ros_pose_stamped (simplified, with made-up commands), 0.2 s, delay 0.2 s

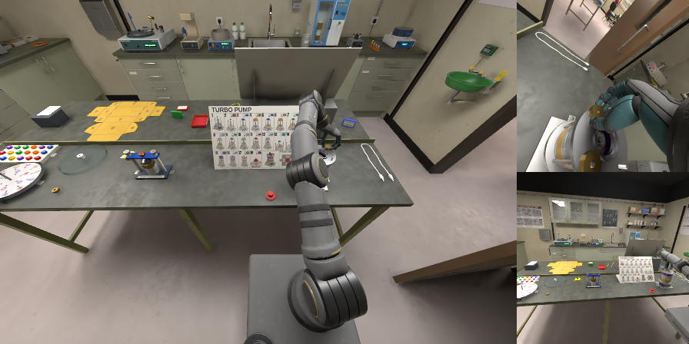R 574 -137 198, -2 -5 -100, -34 -94 5, 20, tips 13 23 104, 20 56 105, 5 55 105. Base. Head 0 50. Camera 17 159 688, 64 0 -77, 0 -100 0
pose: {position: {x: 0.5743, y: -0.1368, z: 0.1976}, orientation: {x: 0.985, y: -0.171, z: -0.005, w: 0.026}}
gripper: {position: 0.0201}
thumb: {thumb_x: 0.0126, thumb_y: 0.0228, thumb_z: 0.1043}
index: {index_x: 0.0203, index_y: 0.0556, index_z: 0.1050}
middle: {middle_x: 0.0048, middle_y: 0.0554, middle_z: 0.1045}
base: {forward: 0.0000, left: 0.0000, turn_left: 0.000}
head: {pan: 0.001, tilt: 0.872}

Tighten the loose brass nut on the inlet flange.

pose: {position: {x: 0.5747, y: -0.1376, z: 0.2001}, orientation: {x: 0.996, y: -0.081, z: -0.003, w: 0.026}}
gripper: {position: 0.0269}
thumb: {thumb_x: 0.0124, thumb_y: 0.0200, thumb_z: 0.1044}
index: {index_x: 0.0203, index_y: 0.0599, index_z: 0.1050}
middle: {middle_x: 0.0048, middle_y: 0.0594, middle_z: 0.1045}
